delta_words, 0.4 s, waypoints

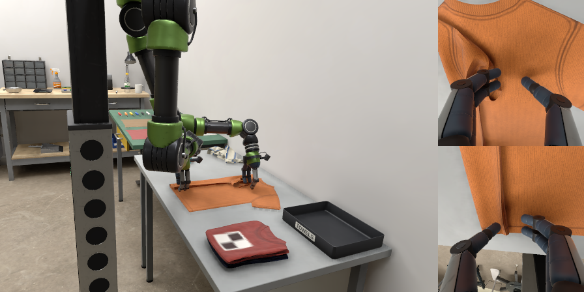R -136 539 1308, -6 99 15, 43 16 -89, 34, tips 0 -26 145, 12 25 147, -12 25 146. L 161 536 1359, -1 99 14, 33 14 -93, 34, tips 0 26 146, 12 -25 147, -12 -25 147. Base. Camera 1372, 1 27 96, 100 -5 0

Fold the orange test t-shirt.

R right 7 up 10 near 14 tipnear 3 tipright 1 open 1t500500500i500500500m500500500 L right 9 up 11 near 15 tipnear 3 ccw 1 tipright 1 open 1t500499501i500500500m500500500 B500500500
